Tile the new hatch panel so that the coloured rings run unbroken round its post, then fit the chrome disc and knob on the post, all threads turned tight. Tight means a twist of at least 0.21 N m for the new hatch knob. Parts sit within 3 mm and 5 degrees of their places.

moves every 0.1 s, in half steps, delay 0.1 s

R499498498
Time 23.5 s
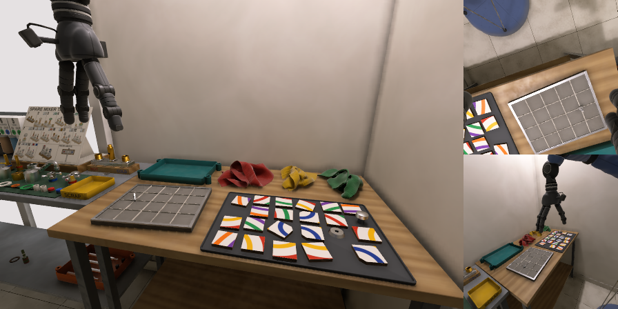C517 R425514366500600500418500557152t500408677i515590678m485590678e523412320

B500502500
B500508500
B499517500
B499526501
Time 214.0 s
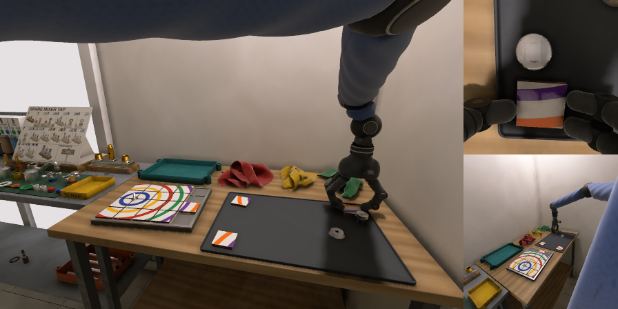C517 R594593405500600500403500523050t500463661i515536662m485536662e538471316

R496500499
hold
hold
Rt500505498i500495498m500495498
hold
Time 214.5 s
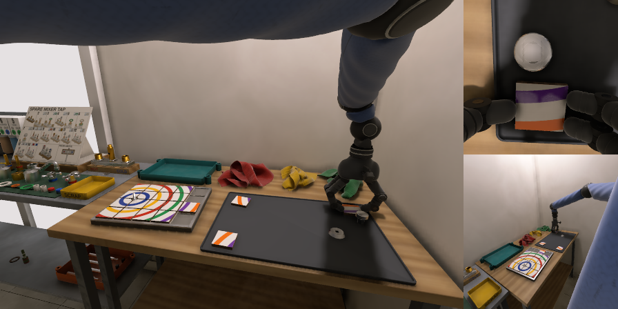C517 R594594405500600500403500523049t500464661i515535662m485535662e538471316

Rt500500499
Rt500500499i500501501m500501501
Rt500502499i500500501m500500501
Ri500501501
Rt500503498i500499498m500499498
hold
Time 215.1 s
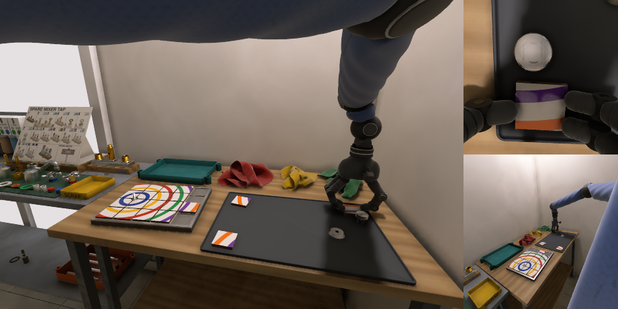C517 R594594405500600500403500523046t500465659i515534661m485533661e538471316

hold
Rt500503499m500498500
Ri500498500m500498500
Rt500504499m500497500
hold
R498494499t500505498i500497499
Rm500496499
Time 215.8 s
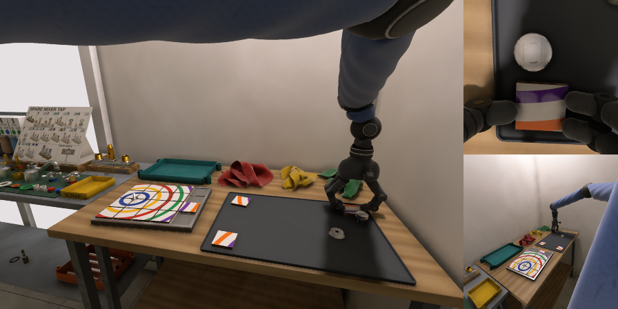C517 R594594405500600500403500523046t500465659i515534660m485534660e538471316

R498490499
R496486499
R496470499
R494448500
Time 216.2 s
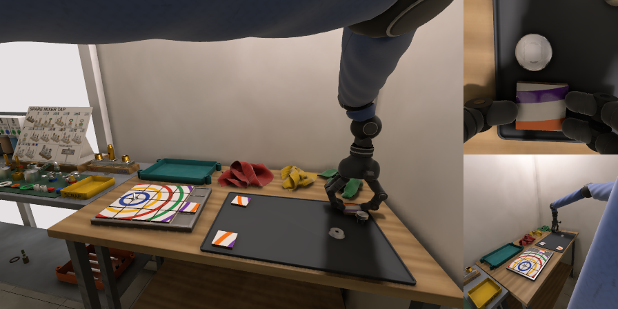C517 R594592405500600500403500523046t500465659i515534660m485534660e539469315

R480434502500506500500
R459438504500514500500
R435452505500520500500e500476487
R411466508498528501500
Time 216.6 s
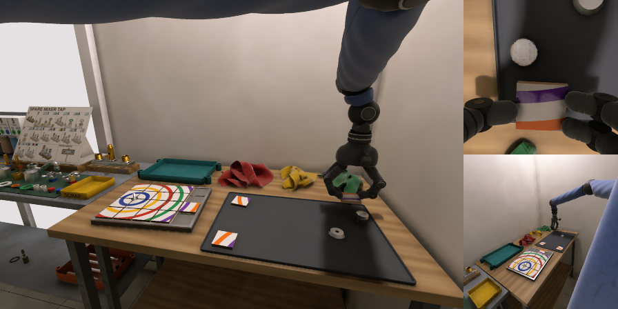C517 R588580406501600500404500529046t500465659i515534660m485534660e539462310

R386478511498536501500
R376490512501540502500
R370498512501542502500e505510490
R366498513501542502500e501508504
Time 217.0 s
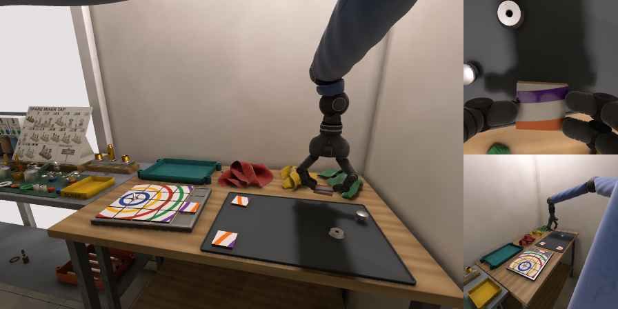C517 R564577408501600500416501554046t500465659i515534660m485534660e540461305

R365498516499542502500e494492514
R364498514499544502500e490486522
R367496515501544502500e491498526
R366498513501542502500e490504530
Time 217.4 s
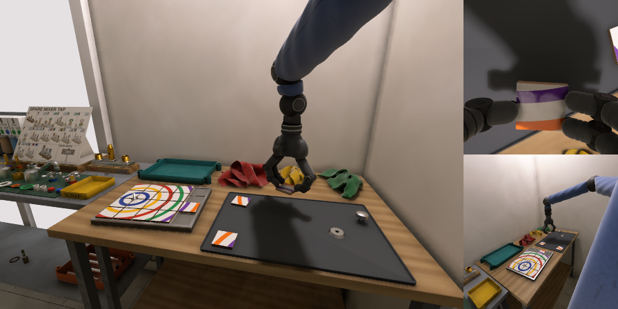C517 R536577412501600500437501578046t500465659i515534660m485534660e539458308

R366498513501542502500e482484539
R366498513499544502500e478482546
R364496514499544502500e481498548
R364500514501542502500e482516551
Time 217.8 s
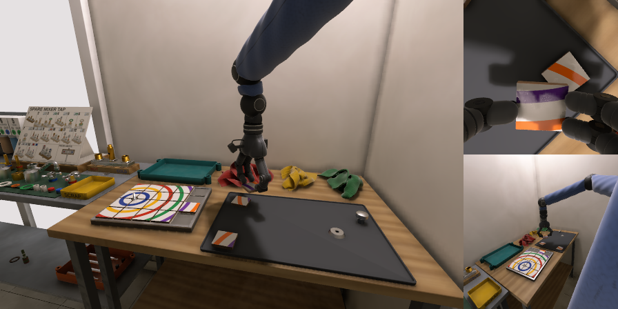C517 R508577414501600499466501594046t500465659i515534660m485534660e535455318

R369506515501542502500e478512557
R371516514501542502500e467492564
R381526513501538502500e465498565
R400532509501532502500e473520556
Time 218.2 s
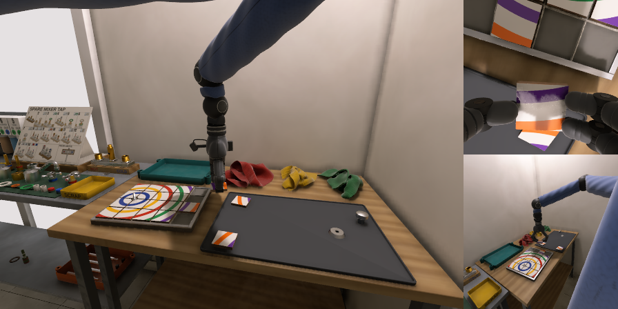C517 R480580418501600500496500600046t500465659i515534660m485534660e528455332

R425534506501524502500e484532543
R451528502501516502500
R473516502501508502500
hold
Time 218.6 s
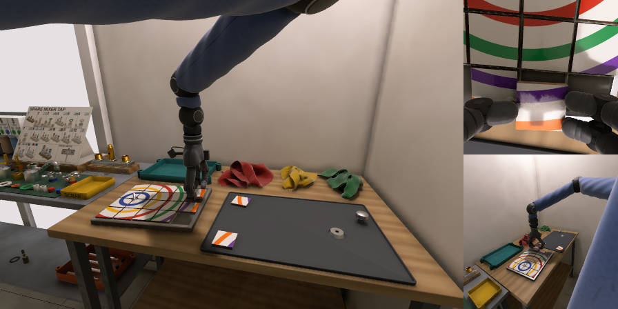C517 R466587419500600500513500599046t500465659i515534660m485534660e525460339

hold
hold
R498502501
R498510501
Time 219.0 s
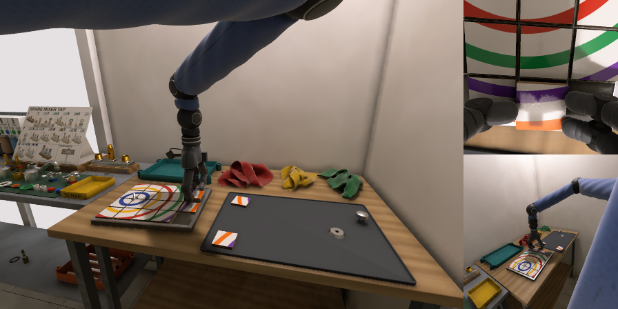C517 R465587419500600500513500599046t500465659i515534660m485534660e525460339

R498510501
R498508501
R498504499
R498502499
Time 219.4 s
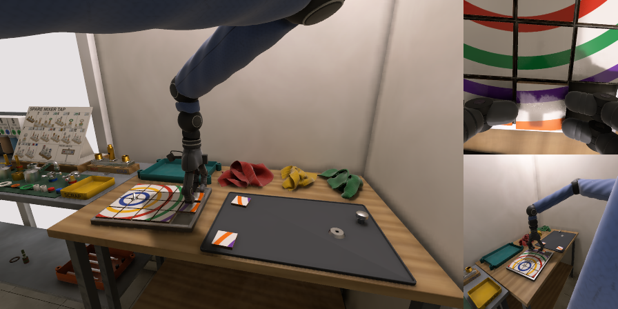C517 R465590419500600500513500599046t500465659i515534660m485534660e525462339

hold
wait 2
Rt500502499i500499500m500498499
Rt500499500i500499500m500499500
R496496499t500499501i500502501m500502501
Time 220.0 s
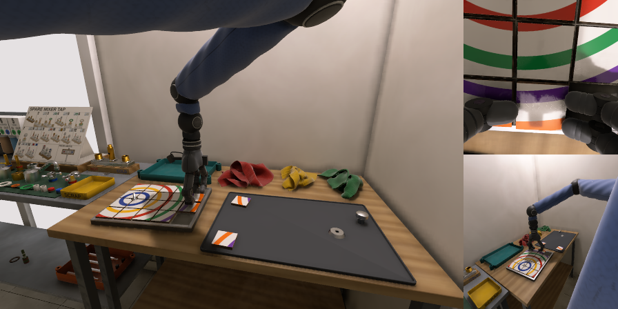C517 R465590419500600500513500599046t500465659i515534660m485534660e525462339

R496494499t500498503
R498492499t500499501i500502502m500503502
R498490499t500499501
R499480498i500501501m500501501
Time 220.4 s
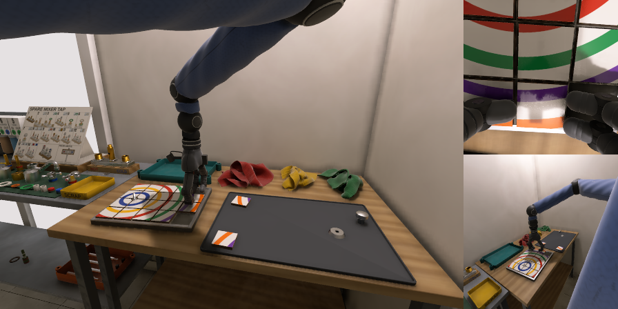C517 R465589419499600500513500599050t500463660i515536662m485536662e525462339

R501464496
R506454486500502500500e506474479
R515456468e514474464
R527466446500504500500e527484444
